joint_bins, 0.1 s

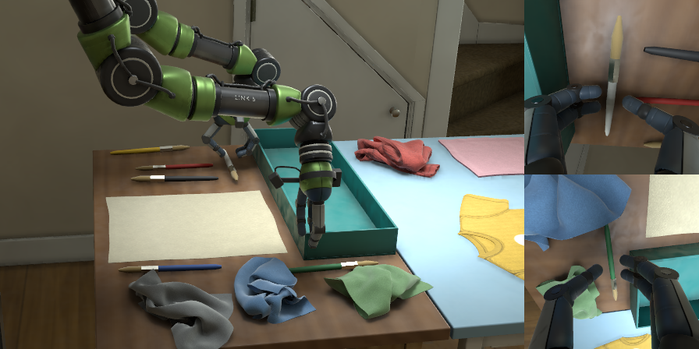R joints -7 17 64 -36 -87 -80, 556 -218 83, 0 7 -100, 0 100 7, 24, tips 0 -21 146, 12 20 147, -12 20 147. L joints 10 21 49 -6 -109 -9, 483 298 34, 0 -1 -100, -100 -1 0, 26, tips 0 22 130, 12 -21 131, -12 -21 131. Torso joints 767. Base. Camera 193 -1543 788, 18 90 -39, 98 -18 4

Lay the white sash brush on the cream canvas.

128 127 130 128 128 128 48 128 128 128 128 128 128 128 128 128 128 128 127 128 129 128 53 128 128 128 128 128 128 128 128 128 128 128 128 128
